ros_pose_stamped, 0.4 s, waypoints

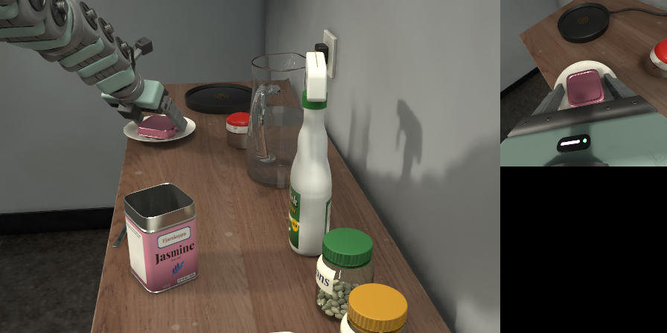R 837 -208 34, 63 -33 -71, -47 -88 0, 91. Base. Camera -295 -261 465, 89 -11 -43, -12 -99 0
pose: {position: {x: 0.8367, y: -0.2085, z: 0.0337}, orientation: {x: 0.896, y: -0.225, z: 0.372, w: 0.092}}
gripper: {position: 0.0913}
base: {forward: 0.0000, left: 0.0000, turn_left: 0.000}

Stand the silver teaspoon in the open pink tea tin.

pose: {position: {x: 0.8242, y: -0.2044, z: 0.0622}, orientation: {x: 0.891, y: -0.247, z: 0.368, w: 0.092}}
gripper: {position: 0.0936}
base: {forward: -0.0001, left: 0.0000, turn_left: 0.000}
